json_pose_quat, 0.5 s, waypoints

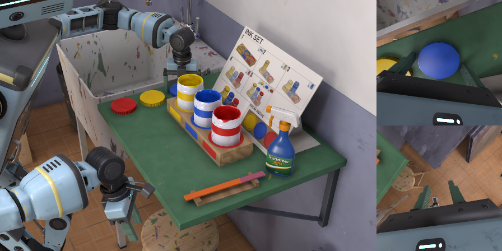R 474 -387 932, 26 0 -97, -5 -100 -2, 45. L 547 390 863, -1 0 -100, 100 0 -1, 110. Base. Camera 649 -1237 1854, -4 81 -58, 100 5 0
{"right": {"position": [0.474, -0.387, 0.932], "rotation": [0.004, -0.991, 0.028, -0.131], "gripper": 0.045}, "left": {"position": [0.547, 0.390, 0.863], "rotation": [0.004, -0.709, -0.706, 0.003], "gripper": 0.110}, "base": [0.000, 0.000, 0.000]}

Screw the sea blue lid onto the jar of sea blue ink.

{"right": {"position": [0.474, -0.388, 0.931]}, "left": {"position": [0.547, 0.389, 0.863], "rotation": [0.006, -0.708, -0.706, 0.000], "gripper": 0.061}}
